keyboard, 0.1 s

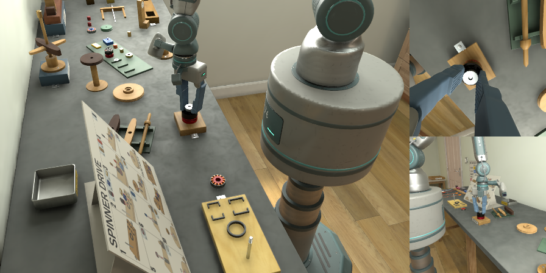R -44 636 915, 1 100 1, -84 0 54, 27. Base. Camera 704, 1 64 77, 100 -2 0

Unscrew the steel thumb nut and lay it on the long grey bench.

> s3 q12 x27
